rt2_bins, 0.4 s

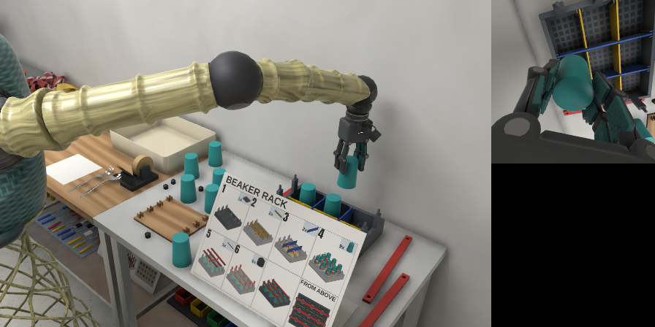R 941 -470 231, 0 1 -100, -96 28 0, 48. Camera -37 -1252 926, 52 69 -50, 81 -59 2

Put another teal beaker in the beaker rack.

0 138 87 111 128 128 128 169
